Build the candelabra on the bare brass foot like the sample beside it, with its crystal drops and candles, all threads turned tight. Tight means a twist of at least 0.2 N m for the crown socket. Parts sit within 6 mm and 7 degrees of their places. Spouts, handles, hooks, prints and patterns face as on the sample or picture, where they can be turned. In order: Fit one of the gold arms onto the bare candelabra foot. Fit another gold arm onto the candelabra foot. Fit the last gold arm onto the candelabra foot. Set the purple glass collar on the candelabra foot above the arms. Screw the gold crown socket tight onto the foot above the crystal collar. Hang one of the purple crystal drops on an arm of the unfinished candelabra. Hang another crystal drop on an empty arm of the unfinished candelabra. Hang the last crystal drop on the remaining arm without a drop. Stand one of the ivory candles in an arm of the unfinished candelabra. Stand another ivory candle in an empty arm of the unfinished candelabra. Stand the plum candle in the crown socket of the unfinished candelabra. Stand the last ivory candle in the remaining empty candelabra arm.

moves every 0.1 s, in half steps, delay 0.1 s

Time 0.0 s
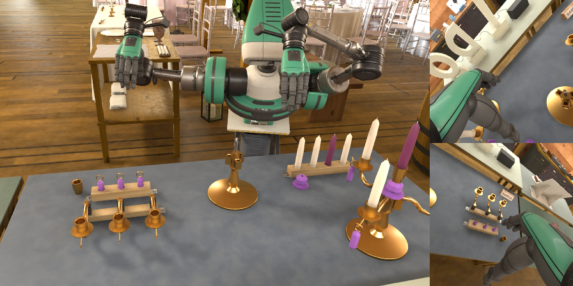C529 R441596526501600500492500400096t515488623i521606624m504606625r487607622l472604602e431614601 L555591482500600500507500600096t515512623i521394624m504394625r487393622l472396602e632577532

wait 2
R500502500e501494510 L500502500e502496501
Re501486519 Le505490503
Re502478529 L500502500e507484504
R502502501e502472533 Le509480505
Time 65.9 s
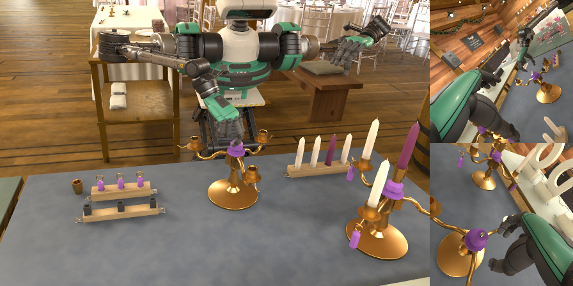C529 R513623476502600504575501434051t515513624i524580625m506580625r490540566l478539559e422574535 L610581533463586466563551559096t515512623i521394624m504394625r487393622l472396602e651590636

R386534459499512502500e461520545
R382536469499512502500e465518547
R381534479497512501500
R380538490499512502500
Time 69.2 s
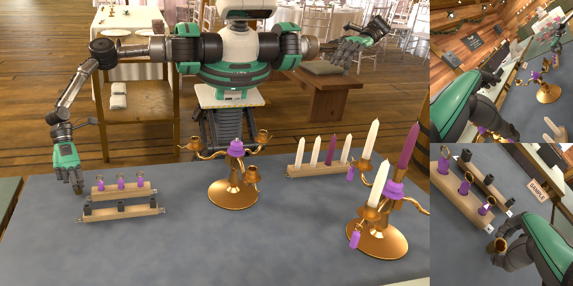C529 R396670479500600500544500410028t515524625i524567625m506567625r490540566l478539559e402590575 L610581533463586466563551559096t515512623i521394624m504394625r487393622l472396602e651590636

Rt500505499i499498500m500498499
Rt501513497i499496499m500495498r500500498l501500498
Rt502521494i498493497m500492496r500500497
Rt501518495m500492497r500500497l501500497
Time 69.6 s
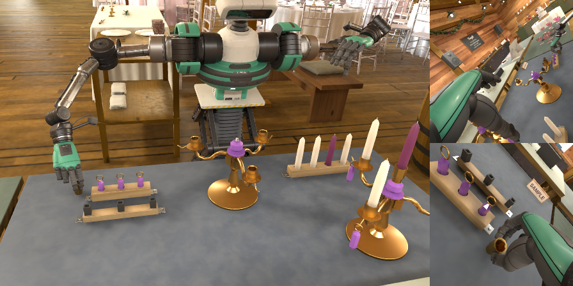C529 R396669479500600500544500410025t515525625i524565626m506566625r490540566l479539559e402590575 L610581533463586466563550559096t515512623i521394624m504394625r487393622l472396602e651590636

Rt501518495i499491497m500490497r500500497
Rr500500497l500500498
Rt501519495i499490498r500500497l500500498
R500486500m500490496r500500497l500500498
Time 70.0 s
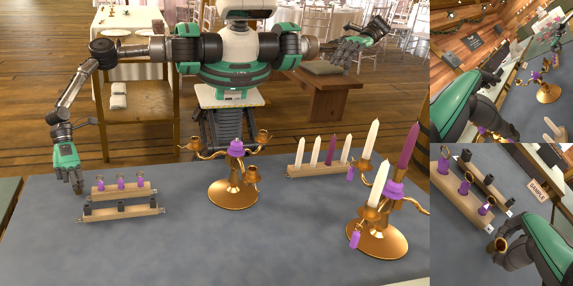C529 R396670479500600500544500410024t515527624i524565625m506565626r490540562l479539556e402590575 L610581533463586466563550559096t515512623i521394624m504394625r487393622l472396602e651590636

R500466500r500500497l500501498
R511442501500496500500t502520494i498490497l500501498
R527420501500492500500t503521494m499489496r500501498l500501498
R543400501502488501500l500501498e499502522
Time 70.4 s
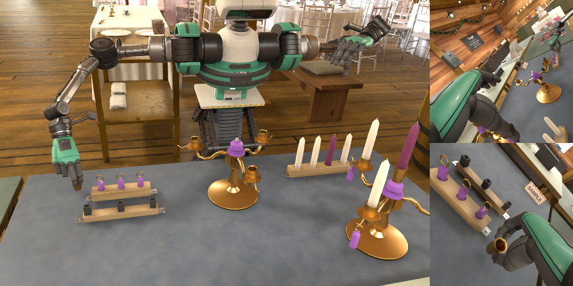C529 R397663479500600500545500410023t515526624i524564626m506565626r490540558l479540553e402590577 L610581533463586466563550559096t515512623i521394624m504394625r487393622l472396602e651590636

R554388502502484501500e499504518
R561382502500480500500r499501499l500501499
R563382503500480500500
R564380501501480498500
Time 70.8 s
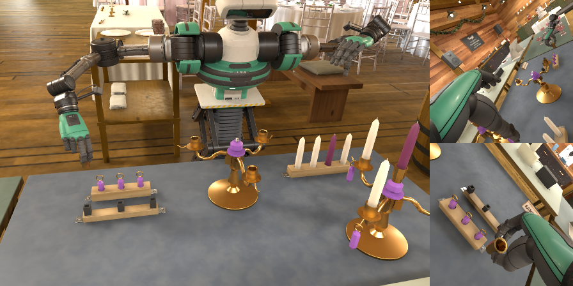C529 R408641480499600500554500416023t515526624i524564626m506565626r490541557l478541551e401590581 L610581533463586466563550559096t515512623i521394624m504394625r487393622l472396602e651589636

R564380501501480498500m500490496r500502499
R571384501503478499500
R577390502502476501500
R593412502500470500500
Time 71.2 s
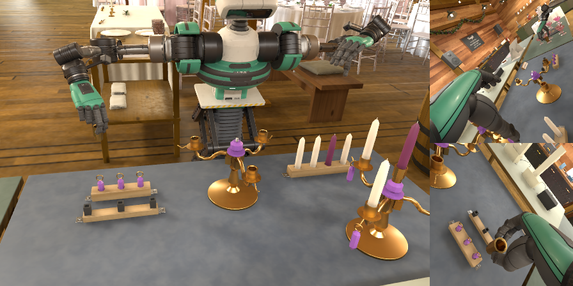C529 R421616480500600500566500425023t515526624i524564626m506565626r490543556l478542551e402587577 L610581533463586466563550559096t515512623i521394624m504394625r487393622l472396602e651589636

R613440503501464498500
R626468504501460498500
R632486505500460500500
R634498506500458500500
